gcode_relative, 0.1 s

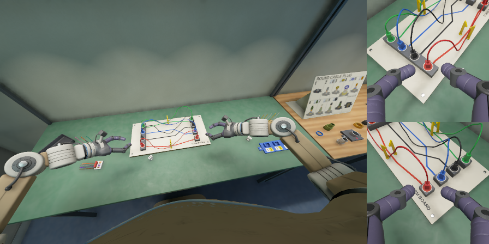R 435 -218 942, 50 59 -64, 77 -64 1, 33, tips 0 -25 146, 0 25 147. L 438 219 946, 50 -59 -64, -76 -65 1, 33, tips 0 25 146, 0 -24 146. Base. Camera 90 -13 1487, 62 -11 -78, -17 -99 0

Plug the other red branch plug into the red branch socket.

M2
